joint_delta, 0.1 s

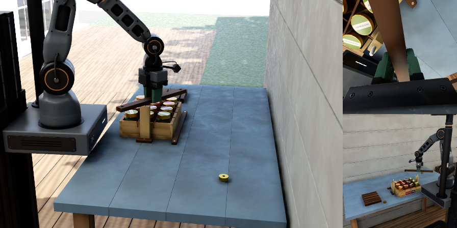R joints -15 5 131 0 44 -35, 372 81 982, 0 -1 -100, 77 -64 0, 27. Torso joints 513. Base. Camera 562 -1474 1492, -8 94 -34, 100 8 1

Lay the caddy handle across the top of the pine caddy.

R412492467507539489492 B500500500
